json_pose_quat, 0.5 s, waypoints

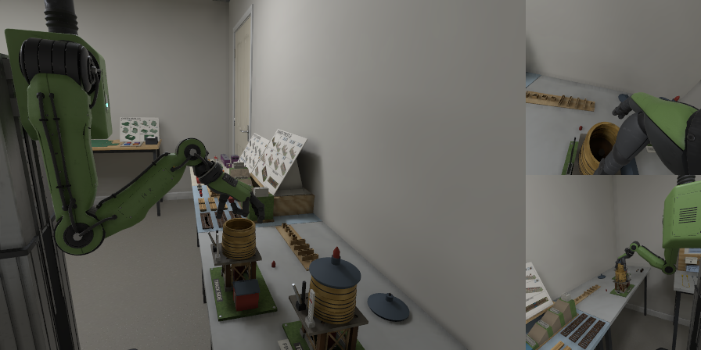R 445 -194 211, 13 20 -97, 88 -47 3, 96, tips 15 -10 124, 23 102 125, 6 104 126, -10 40 66. Base. Camera 237 -896 524, 35 90 -26, 93 -36 3
{"arm": {"position": [0.445, -0.194, 0.211], "rotation": [0.051, -0.849, -0.514, -0.109], "gripper": 0.096, "thumb": [0.015, -0.010, 0.124], "index": [0.023, 0.102, 0.125], "middle": [0.006, 0.104, 0.126], "ring": [-0.010, 0.040, 0.066]}, "base": [0.000, 0.000, 0.000]}

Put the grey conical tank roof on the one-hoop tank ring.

{"arm": {"position": [0.473, -0.230, 0.217], "rotation": [0.037, -0.871, -0.481, -0.093], "gripper": 0.074, "thumb": [0.015, 0.004, 0.125], "index": [0.023, 0.092, 0.125], "middle": [0.006, 0.093, 0.126], "ring": [-0.010, 0.041, 0.065]}}
